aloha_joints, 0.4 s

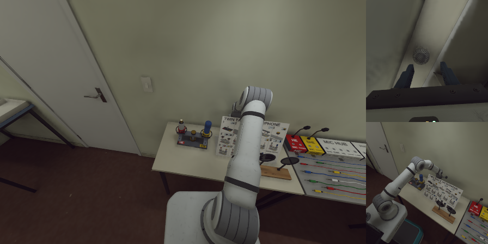R joints 20 60 78 -7 38 54, 669 -242 84, 4 -9 -100, -93 -36 -1, 57. Torso joints 597. Base. Camera 4 150 849, 69 0 -72, 1 -100 0
[0.354, 1.041, 1.370, -0.115, 0.664, 0.941, 0.52, 0.597, 0.000, 0.000, 0.000]

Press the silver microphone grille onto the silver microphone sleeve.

[0.360, 1.043, 1.366, -0.128, 0.663, 0.945, 0.52, 0.597, 0.000, 0.000, 0.000]
